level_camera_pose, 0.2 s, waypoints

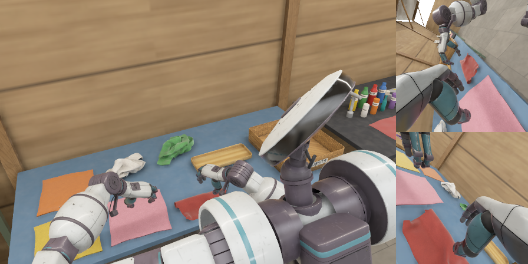R 4 986 1068, -13 94 32, -70 -32 64, 60, tips 21 18 153, 30 98 154, 6 98 155. L -279 948 942, -16 90 40, -91 2 -40, 56, tips 21 -20 154, 30 -96 154, 6 -96 155. Base. Camera 1898, -2 55 84, 100 4 0
R501746517487594532430468564060t500500500i500500500m500500500 L430737486484590540409502460056t500500500i500500500m500500500 B500500500

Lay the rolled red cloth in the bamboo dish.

R498749518489596525439473575060 L424737486487594531409501459055
